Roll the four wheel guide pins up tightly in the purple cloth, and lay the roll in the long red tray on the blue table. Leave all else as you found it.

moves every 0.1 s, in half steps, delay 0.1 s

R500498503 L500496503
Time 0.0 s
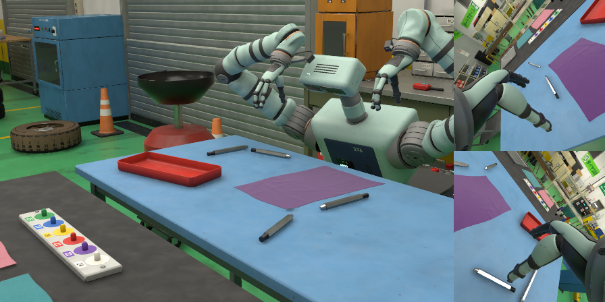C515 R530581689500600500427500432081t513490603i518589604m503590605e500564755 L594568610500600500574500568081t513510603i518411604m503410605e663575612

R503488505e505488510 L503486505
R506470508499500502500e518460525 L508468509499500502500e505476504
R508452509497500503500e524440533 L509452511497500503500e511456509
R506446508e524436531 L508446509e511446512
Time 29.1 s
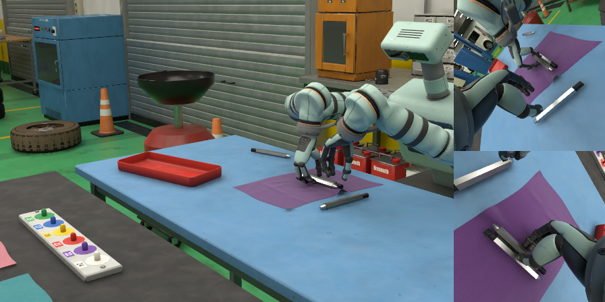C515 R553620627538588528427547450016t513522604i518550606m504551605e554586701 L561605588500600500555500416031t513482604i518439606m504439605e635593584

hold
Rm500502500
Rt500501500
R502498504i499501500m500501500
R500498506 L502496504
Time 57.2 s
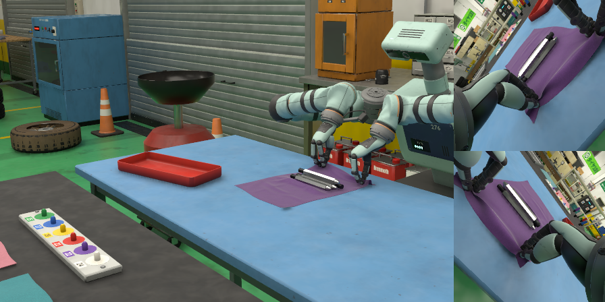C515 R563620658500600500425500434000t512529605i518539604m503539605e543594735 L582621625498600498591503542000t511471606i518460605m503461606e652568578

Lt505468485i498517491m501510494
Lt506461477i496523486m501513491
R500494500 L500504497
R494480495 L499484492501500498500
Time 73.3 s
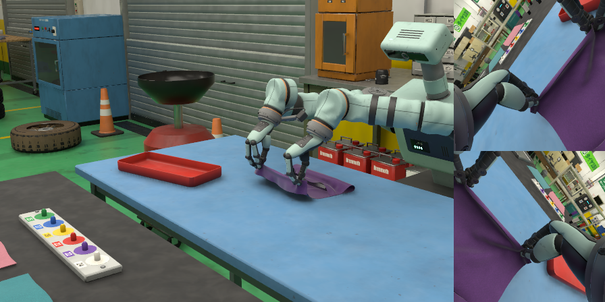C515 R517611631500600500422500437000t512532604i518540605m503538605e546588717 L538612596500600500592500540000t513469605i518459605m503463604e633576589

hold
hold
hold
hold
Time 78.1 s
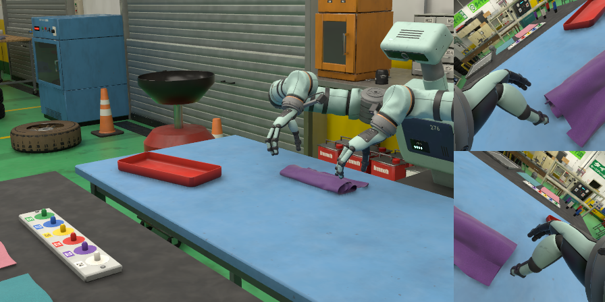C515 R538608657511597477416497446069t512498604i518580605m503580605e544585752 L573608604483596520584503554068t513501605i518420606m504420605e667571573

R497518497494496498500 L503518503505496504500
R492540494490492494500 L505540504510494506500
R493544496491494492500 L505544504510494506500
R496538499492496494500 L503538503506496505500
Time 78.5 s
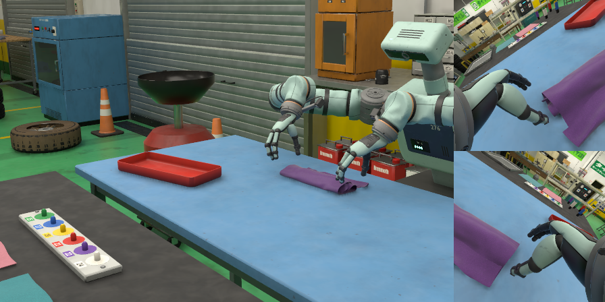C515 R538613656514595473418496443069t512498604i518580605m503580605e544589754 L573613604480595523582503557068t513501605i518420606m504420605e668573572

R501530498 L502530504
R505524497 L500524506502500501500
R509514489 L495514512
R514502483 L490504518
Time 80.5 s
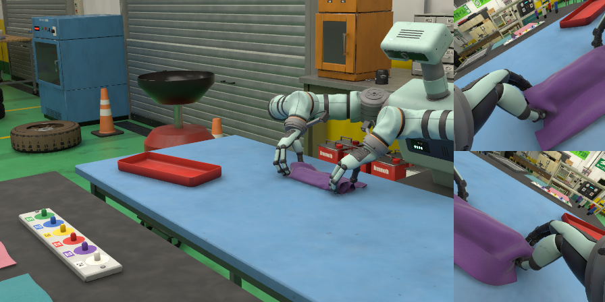C515 R542621649517594470419497442035t512515604i518561605m503564605e543595748 L568621611477594526581503558046t513493605i517434606m504434605e660577573

Rt500504500i500495500m500495500 Li500505500m500505500
Ri500495500m500495500 Lt500496500i500506500m500505500
Rt500504500i500495500m500495500 Lt500495500i500506500m500505500
Rt500504500i500495500m500495500 Li500506500m500505500
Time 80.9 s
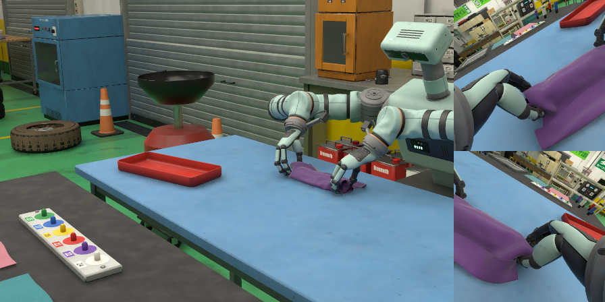C515 R542621649517594470419497442025t512519604i518555605m503558605e543595748 L568621611477594526581503558037t513490605i517440606m504440605e660577573

Rt500504500i500495500m500495500 Lt500495500i500506500m500505500
Rt500504500i500495500m500495500 Lt500494500i500506500m500505500
Rt500504500i500495500m500495500 Lt500493500i500506500m500505500
Rt500504500i500494500m500495500 Lt500493500i500507500m499505500
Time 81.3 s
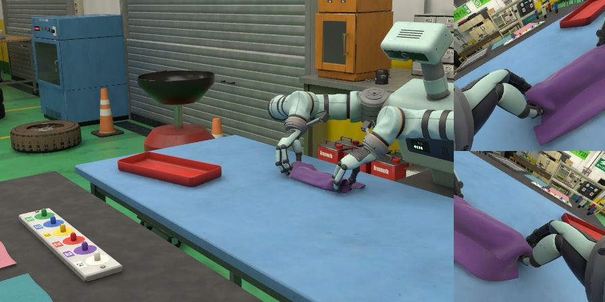C515 R542621649517594470419497442015t513523604i518549605m503552605e543595748 L568621611477594526581503558026t512485605i517447606m504446605e660577573

Rt500504500i500494500m500495500 Lt501493499i500507499m499505500
Rt500505500i500494499m500495500 Lt501493499i500508499m500505500
Rt500505500i500493498m500495500 Lt500494500i500507499m500505500
Rt500505500m500494500 Lt500495500i500506499m500505500
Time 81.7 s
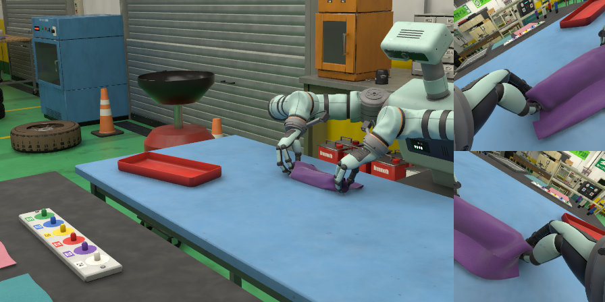C515 R542621649517594470419497442004t513528605i518543606m503546606e543595748 L568621611477594526581504558010t513476604i518455606m503452605e660577573

Rt500506500m500494500 Lt500495500i500506498m500505500
Rt500507500m500494500 Lt500493500m500505500
Rt500510497i499495498m501497498 Lt500493500m500505500
Rt502525490i497485493m501492495 Lt500492499i500503499m500505500
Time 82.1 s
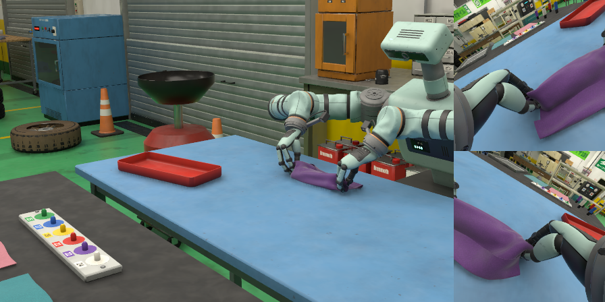C515 R542620649517594470419497442000t513529606i519541605m503541606e543595748 L568621611477594526581504558003t512474605i518459605m503458605e660577573

Rt504536480i496477486m501488492 Lt501488496i499505498m500503498
Rt505538478i495475485m501487492 Lt503474490i498515494m501507496
Lt505463481i497522488m501511493
Lt505461479i497524486m501512493
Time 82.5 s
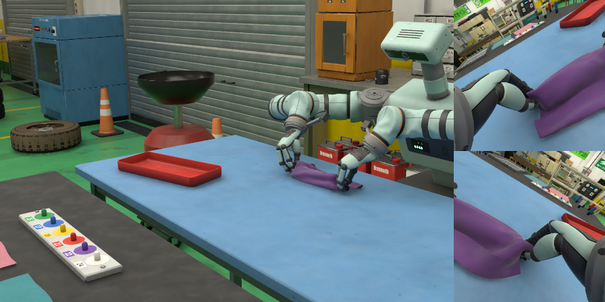C515 R542621649517594470419497442000t513531605i518541605m504537604e543595748 L568621611477594526581503558000t512471605i518458605m503460605e660577573

Rm501490494
hold
Lt505462478m501513492
hold
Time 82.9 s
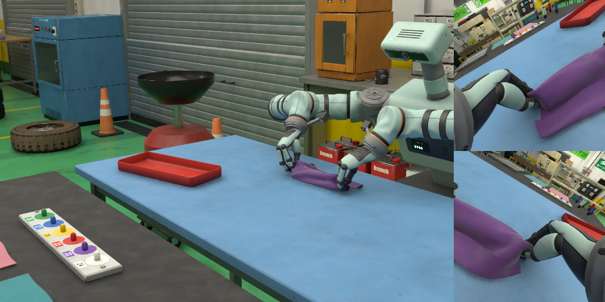C515 R542621649517594470419497442000t513531605i519541605m504536604e543595748 L569621611477594526581503558000t512471605i518459605m504459605e660577573

hold
hold
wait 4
R502482501i495475485 L503484500
R502468501 L503468500e503484503
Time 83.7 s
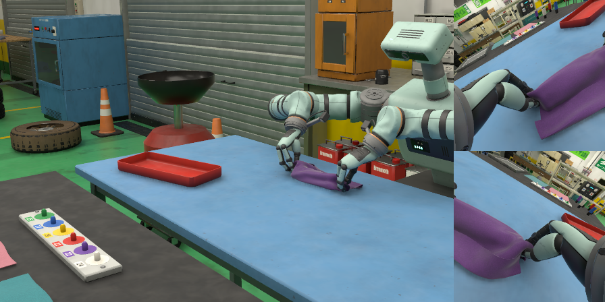C515 R542620649518594471419497442000t513531605i519541605m504536604e543595748 L569620611477594526581503558000t512470605i518459605m503460605e660577573

R502460501 L503460500t504468484i497521489m502511494e500478506
R502458504t505538478 L504460498t503475489i498516492m501508496
R500460503 L504460498t503477491i498514493
R500462503 L503460500t503473489i498517492m502508496
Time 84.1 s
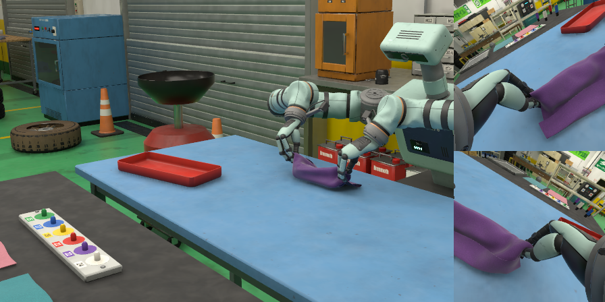C515 R541612649518594470419497442000t513531605i519541605m504534603e543591748 L569613611477594526581503558000t512470605i518458605m502461605e662573573

R502474504 L504470501t504470486i497519490m502509495
Lt504467484i497522489m503510495
L503494500t505464481i497523487m502512493
R502494501 Lt505461478i496525485m501513492
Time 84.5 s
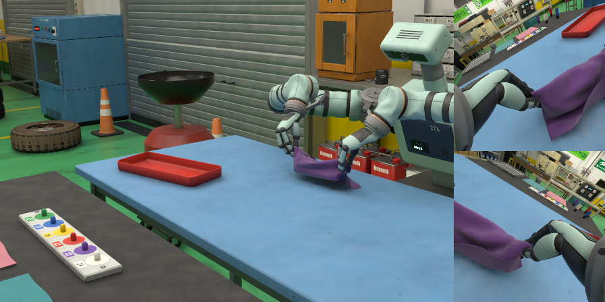C515 R541609649517594470419497442000t513532605i519541605m504533602e543589748 L569609611477594526581504558000t513470605i518459605m503461606e662571574

hold
hold
hold
hold
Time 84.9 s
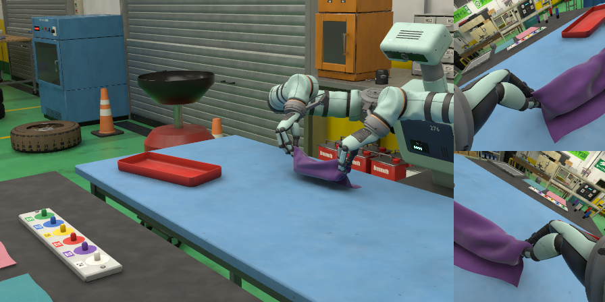C515 R541609649517594471419497442000t513532605i519541605m504533602e543589748 L569609611477594526581503558000t513470605i518459605m503461606e662571574

hold
hold
hold
hold
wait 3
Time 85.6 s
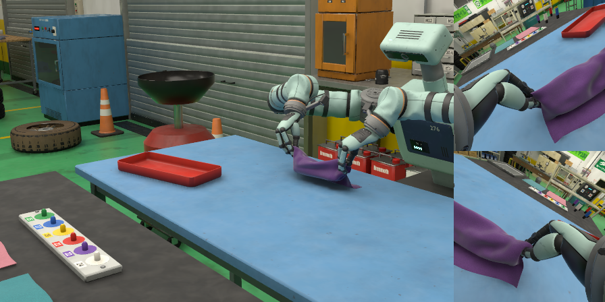C515 R541609649517594471419497442000t513532605i519541605m504532602e543589748 L569609611477594526581503558000t513470605i518459605m503461606e662571574

hold
hold
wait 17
R503490503 L504490501
R503468503 L504470501
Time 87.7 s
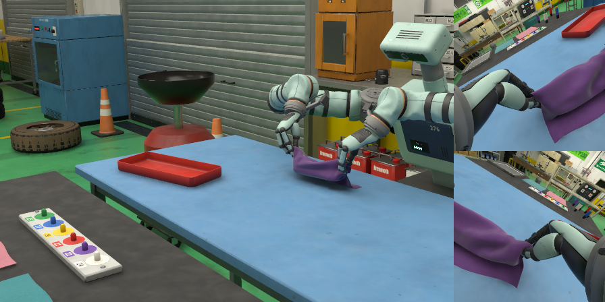C515 R541609649517594471419497442000t513532605i519542605m504531601e543589748 L569609611477594526581503558000t512470605i518459605m503461606e662571574

R500442503 L503448500
R496428502 L500434500
R487428500499498502500 L494432500500498500500
R464442493499496502500 L474440497500496500500
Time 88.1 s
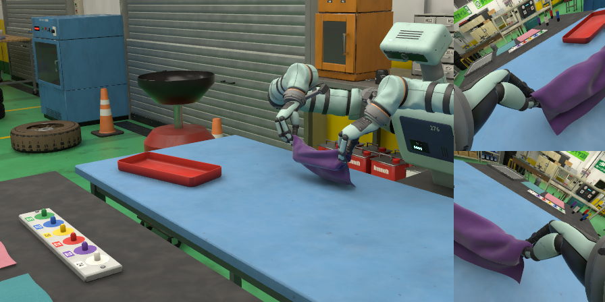C515 R541599649517594471419497442000t513532605i519542605m504531601e544584746 L569600611477594526581503558000t512470605i518459605m503461606e662567575

R438458487500494500500 L453452494500494500500
R422474484500492500500 L438470492500492500500
R419486484500492500500 L431484492499492502500
R418488486499492502500 L427486491499490502500
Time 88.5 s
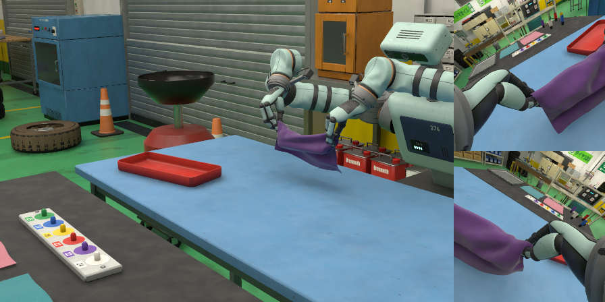C515 R526590645520594472422498437000t513532605i519542605m504531601e543582738 L557590609477594525578502562000t512470605i518459605m503461606e650564581

R419488484497492503500 L428486492499490502500
R419488484499492502500 L430486490497490503500
R420486483499492502500 L430488490497490503500
R426490482497492503500 L437490491500492503500
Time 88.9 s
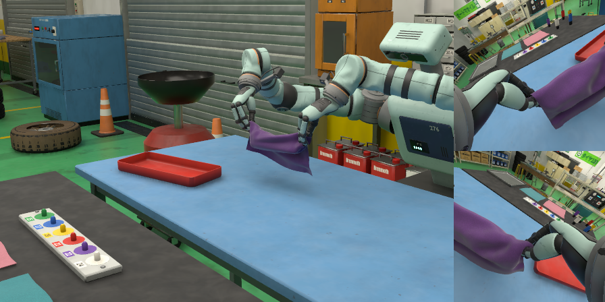C515 R510589642522594473426498433000t513532605i519542605m504531601e544583730 L542589607476594524574502567000t512470605i518459605m503461606e640564588

R438492487499494504500 L448490493500492503500
R468492494 L471492497
R494494500 L494494500497498503500
hold
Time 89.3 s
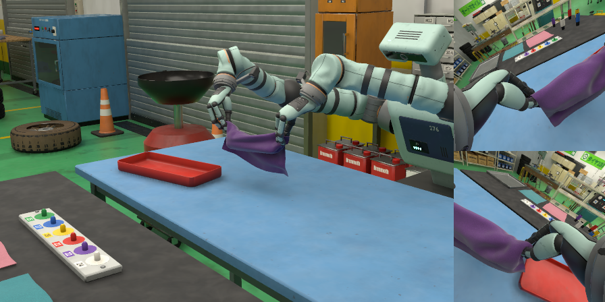C515 R496588638523594474430497429000t514533605i519542606m504531601e548578716 L530588605475594523571502571000t512470605i518459605m503461606e630566596

L506494500
hold
R506494502500500500500
R506494502 B500499500
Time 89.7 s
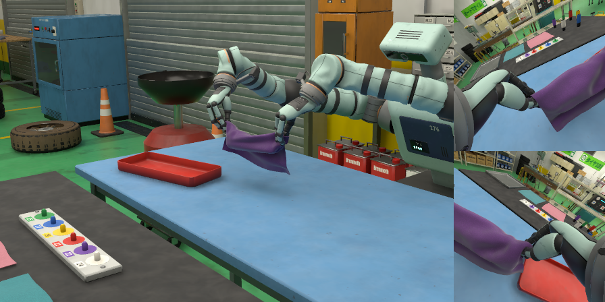C515 R496588638522594474429496429000t514533605i519542606m504531601e548579716 L530588605474594522571503571000t512470605i518459605m503461606e630566596

B503494501
B507485503
B512475505
B516466506
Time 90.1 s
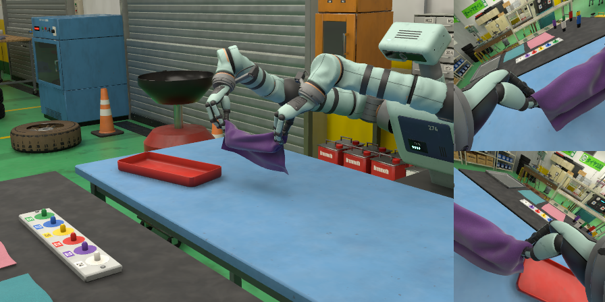C515 R493587639522594474430496429000t514533605i519542606m504531601e542579719 L527588606473594522570503571000t512470605i518459605m503461606e625566600

B519459507
B522453508
B525448509
B527443511
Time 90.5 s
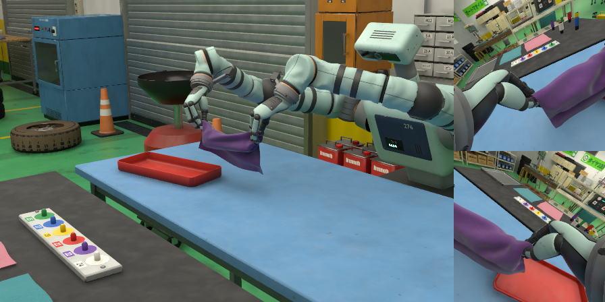C515 R478588645522594474431497428000t514533605i519542606m504531601e528579725 L513588613473594521569503573000t512470605i518459605m503461606e613566607

B528441511
B528441510
B528442510
B527445510
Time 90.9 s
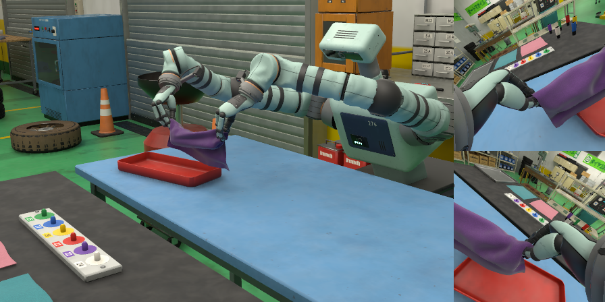C515 R453588654524594475434497425000t514533605i519542606m504531601e497579736 L488588623472594520566503575000t512470605i518459605m503461606e587566622

Ri495474484 B525449509
B521455508
B518461507
B515469506
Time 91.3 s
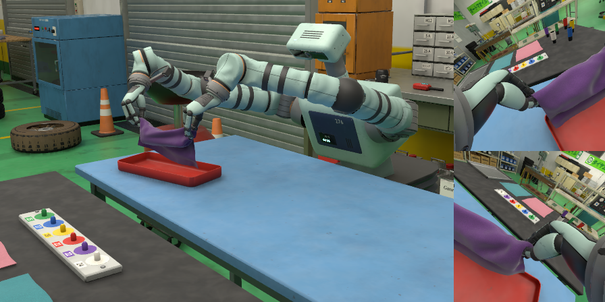C515 R433588660524594476436497423000t513533605i519542606m504531601e477579743 L470588630472594519564503577000t512470605i518459605m503461606e570566631

B510478504
B506488502
L511492499
hold
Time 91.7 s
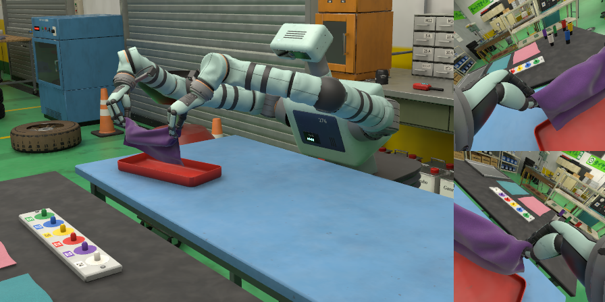C515 R426588662525594476437497423000t513533605i519542606m504531601e471579745 L463588633472594519563503578000t512470605i518459605m503461606e564566634

hold
hold
hold
hold
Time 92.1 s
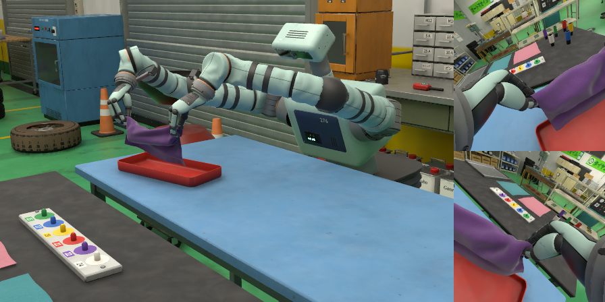C515 R427588662524594476437497423000t513533605i519542606m504531601e471579745 L464588633471594519563503578000t512470605i518459605m503461606e564566634

hold
hold
hold
hold
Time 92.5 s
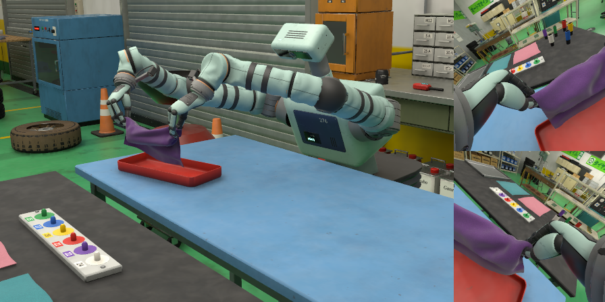C515 R427588662524594476437497423000t513533605i519542606m504531601e471579745 L463588632472594519563503578000t512470605i518459605m503461606e564566634

R505496504
hold
hold
hold
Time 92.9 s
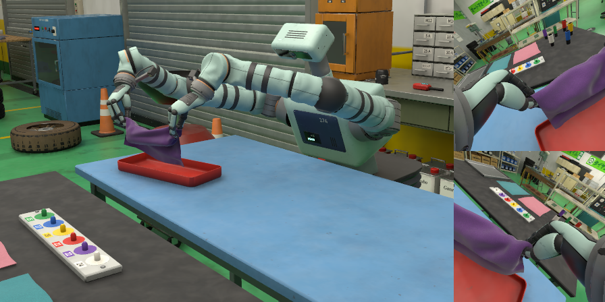C515 R427588662524594476437497423000t513533605i519542606m504531601e471579745 L463588632472594519563503578000t512470605i518459605m503461606e564566634

hold
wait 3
R505520510 L505520507
R506544515500498500500 L507544514
R509554521 L510552519500498500500
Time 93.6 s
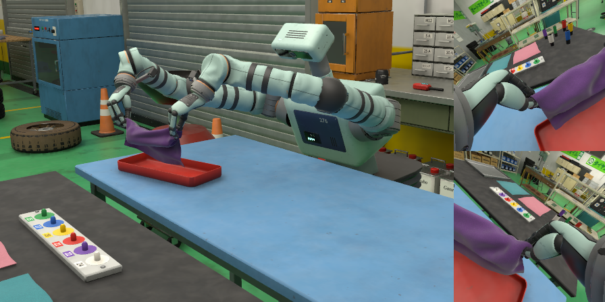C515 R427590662524594476437496422000t513533605i519542606m504531601e469581747 L464590633471594519563504578000t512470605i518459605m503461606e564567633

R516550527 L516548524
R523540535 L525540532
R530530539 L533530536
R532526537 L534526534
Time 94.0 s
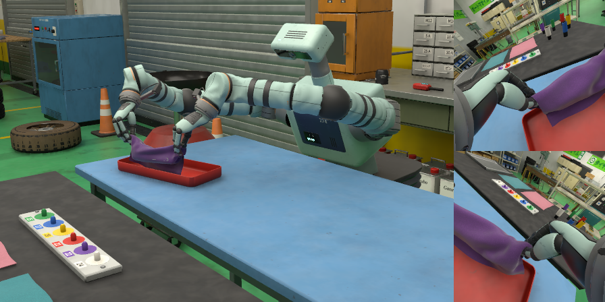C515 R429602667524594476437496422000t513533605i519542606m504531601e465591758 L466602638471594519562504578000t512470605i518459605m503461606e567570629

R528526535 L531526531
R527528533 L528526529
R525528529 L525528526
R522526527 L523528525
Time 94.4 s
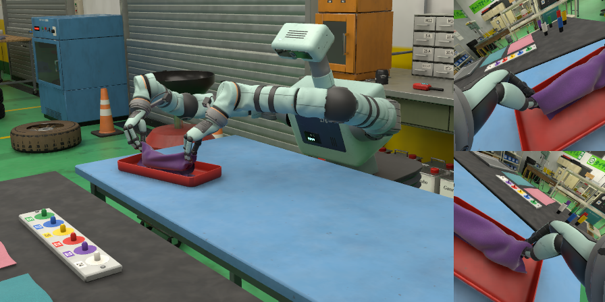C515 R435610675524594476437496422000t513533605i519542606m504531601e463596769 L472609645471594518562504578000t512470605i518459605m503461606e569572627

R520526522 L522526521
R517528520 L519526518
R516526516 L514524514e498508499
R509514511 L509514508
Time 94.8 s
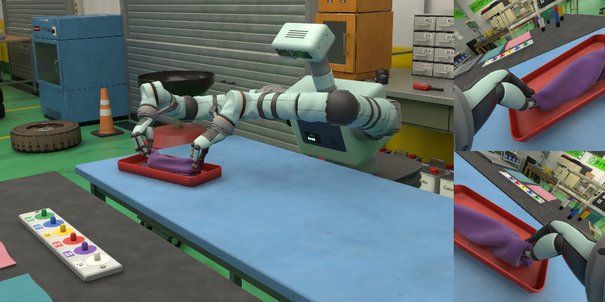C515 R439616680524594476437496422000t514533605i519543606m504531601e462600777 L476616650471594518562504578000t512470605i518459605m503461606e570573626

R505502504
hold
hold
L503496503
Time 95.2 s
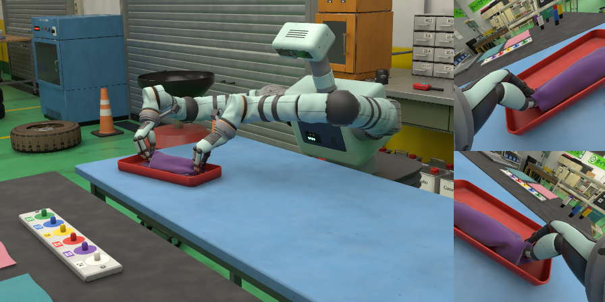C515 R440619681525594476437497422000t514533605i519543606m504531601e463601778 L477619651471594519562504578000t512470605i518459605m503461606e570573626

hold
hold
hold
hold
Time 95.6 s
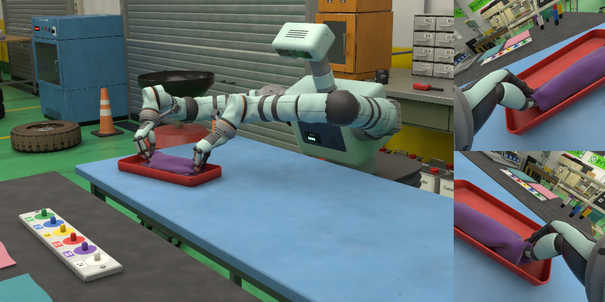C515 R440619681525594476437497422000t514533605i519543606m504531601e463601778 L477619651471594519562503578000t512470605i518459605m503461606e570573626

R501496498t504535480i495474485m500496498 L500498497t506462479i496523486m501512492
R498496496t502523488i497485492m499505501 L498498496t504474488i498513493m501503496
R497496495t500501498i499506500m499516504 L498496496t501496497i500492500m500490499
R497496495t499485500i499512499m499527504 L500496494t500511499i500482500m499478501
